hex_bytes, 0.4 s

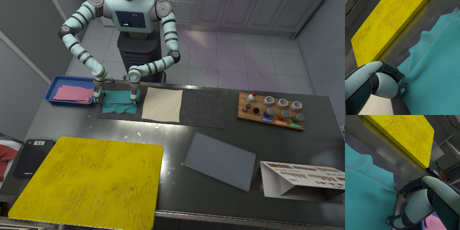R -461 1026 616, 0 100 1, -43 1 -90, 51, tips 13 7 104, 18 71 105, 4 71 105. L -238 1035 608, 0 100 0, 9 0 100, 0, tips 15 -46 99, 19 -55 105, 4 -52 103. Base. Camera 1055, 1 90 44, 100 -1 0

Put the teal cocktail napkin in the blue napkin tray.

8E986072E7E47FC58984F8038598017FC7AA8008067AC801800800800800800800FFF800800800800800800800800800800800800
